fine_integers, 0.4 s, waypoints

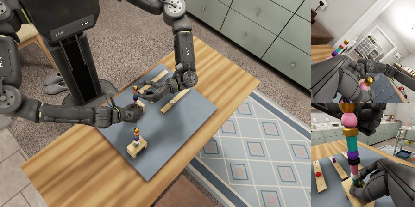R 511 51 82, -43 50 -75, 75 66 1, 9, tips 24 21 104, 21 48 104, 5 38 52, -8 36 47, -18 35 43. L 510 67 223, -76 -65 0, -65 76 0, 25, tips 13 -13 104, 13 -65 105, 5 -36 62, -8 -34 55, -18 -33 50. Base. Camera 873 -192 892, -36 35 -87, 61 79 7
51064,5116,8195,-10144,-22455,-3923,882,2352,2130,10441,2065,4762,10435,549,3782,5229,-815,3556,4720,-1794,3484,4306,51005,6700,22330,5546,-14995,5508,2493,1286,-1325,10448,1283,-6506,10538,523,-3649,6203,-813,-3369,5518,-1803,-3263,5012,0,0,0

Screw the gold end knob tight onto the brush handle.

51155,5131,8343,-10149,-22508,-3892,1437,2245,1642,10447,2222,5406,10485,549,3735,5378,-822,3572,4696,-1705,3401,4357,52744,10757,22740,7910,-14209,7870,2562,1298,-1264,10447,1286,-6530,10535,521,-3651,6214,-817,-3369,5522,-1789,-3264,5024,6,-7,-2
